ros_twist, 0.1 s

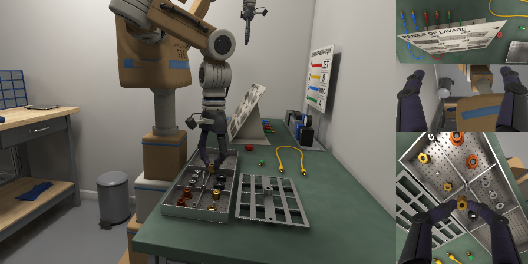R 281 -490 970, -1 1 -100, -74 67 1, 13, tips 0 -15 145, 0 15 146. L 374 166 1357, 0 0 -100, 0 -100 0, 126, tips 0 75 146, 0 -74 147. Base. Camera 340 -1101 1218, -15 96 -25, 99 16 1

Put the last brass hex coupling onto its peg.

right_twist: {linear: {x: 0.038, y: -0.166, z: -0.034}, angular: {x: 0.00, y: 0.01, z: 0.50}}
right_gripper: {position: 0.000}
right_thumb: {thumb_x: 0.000, thumb_y: 0.000, thumb_z: 0.000}
right_index: {index_x: 0.000, index_y: 0.000, index_z: 0.000}
left_twist: {linear: {x: 0.000, y: 0.000, z: 0.000}, angular: {x: 0.00, y: 0.00, z: 0.00}}
left_gripper: {position: 0.126}
left_thumb: {thumb_x: 0.000, thumb_y: 0.000, thumb_z: 0.000}
left_index: {index_x: 0.000, index_y: 0.000, index_z: 0.000}
cmd_vel: {linear: {x: 0.000, y: 0.000}, angular: {z: 0.00}}
